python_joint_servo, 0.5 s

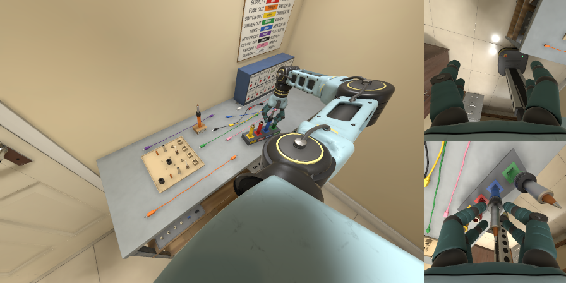R joints 80 110 -95 72 -79 82 -60, 211 -693 135, -4 9 -99, -94 -34 0, 27, tips 19 -22 131, 19 21 131, -19 21 131, -19 -21 131. L joints 136 67 -115 117 -67 98 -41, 391 268 328, 0 0 -100, 0 -100 0, 112, tips 19 66 131, 19 -66 131, -19 -66 131, -19 66 131. Torso joints 723. Base. Head -52 50. Camera 100 -62 619, 40 -51 -76, -78 -62 0
right.servo_j([1.388, 1.914, -1.662, 1.251, -1.377, 1.427, -1.040])
right.gripper.move(0.027)
right.move_thumb(0.019, -0.022, 0.131)
right.move_index(0.019, 0.021, 0.131)
right.move_middle(-0.019, 0.021, 0.131)
right.move_ring(-0.019, -0.021, 0.131)
left.servo_j([2.366, 1.161, -2.008, 2.051, -1.166, 1.703, -0.722])
left.gripper.move(0.112)
left.move_thumb(0.019, 0.066, 0.131)
left.move_index(0.019, -0.066, 0.131)
left.move_middle(-0.019, -0.066, 0.131)
left.move_ring(-0.019, 0.066, 0.131)
torso.move(0.723)
base.move(0.000, 0.000, 0.000)
head.move(-0.901, 0.864)

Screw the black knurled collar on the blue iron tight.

right.servo_j([1.381, 1.909, -1.661, 1.247, -1.383, 1.431, -1.155])
right.gripper.move(0.008)
right.move_thumb(0.019, -0.010, 0.129)
right.move_index(0.019, 0.007, 0.128)
right.move_middle(-0.019, 0.008, 0.128)
right.move_ring(-0.019, -0.007, 0.128)
head.move(-0.899, 0.865)
